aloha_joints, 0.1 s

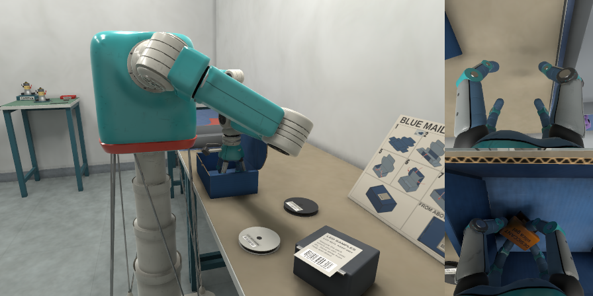R joints 58 24 -82 117 58 -90 59, 262 -51 836, -1 0 -100, 72 70 0, 55, tips 0 -33 123, 24 0 122, 0 36 122, -21 0 122. L joints 49 68 -53 120 78 -90 9, 382 300 938, -1 0 -100, -64 77 0, 85, tips 0 49 123, 50 0 123, 0 -49 123, -50 0 123. Torso joints 495. Base. Camera -21 -933 1229, 26 92 -29, 96 -27 0
[0.851, 1.179, -0.919, 2.094, 1.362, -1.569, 0.162, 0.68, 0.000, 0.049, 0.123, 0.050, 0.000, 0.123, 0.000, -0.049, 0.123, -0.050, 0.000, 0.123, 1.011, 0.422, -1.436, 2.049, 1.008, -1.571, 1.033, 0.44, 0.000, -0.033, 0.123, 0.024, 0.000, 0.122, 0.000, 0.036, 0.122, -0.021, 0.000, 0.122, 0.495, 0.000, 0.000, 0.000]

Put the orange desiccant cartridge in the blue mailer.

[0.851, 1.179, -0.919, 2.094, 1.362, -1.569, 0.162, 0.68, 0.000, 0.049, 0.123, 0.049, 0.000, 0.123, 0.000, -0.048, 0.124, -0.049, 0.000, 0.124, 0.997, 0.420, -1.450, 2.031, 0.986, -1.552, 1.022, 0.32, 0.000, -0.027, 0.122, 0.016, -0.001, 0.119, -0.001, 0.028, 0.121, -0.014, -0.001, 0.119, 0.495, 0.000, 0.000, 0.000]
